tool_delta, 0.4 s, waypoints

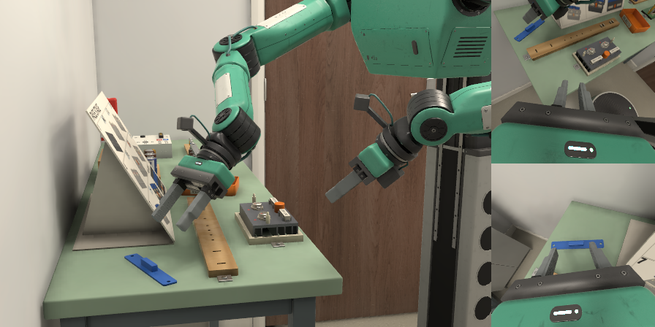R -132 305 978, -55 66 -51, -68 1 73, 64. L 158 263 986, -63 68 37, 50 -1 87, 22. Base. Camera 388, 0 21 98, 100 1 0

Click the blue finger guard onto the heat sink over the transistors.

R509506548488505509500 L500500500 B500499500
